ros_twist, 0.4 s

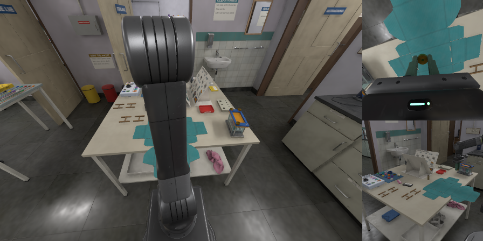R 471 2 231, 0 0 -100, 19 98 0, 23. Base. Head -4 40. Camera -85 -7 674, 76 -5 -64, -7 -100 0

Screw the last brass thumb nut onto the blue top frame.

twist: {linear: {x: 0.000, y: -0.001, z: 0.000}, angular: {x: 0.00, y: 0.00, z: 0.00}}
gripper: {position: 0.000}
cmd_vel: {linear: {x: 0.006, y: -0.114}, angular: {z: 0.020}}
head: {pan: 0.00, tilt: 0.00}
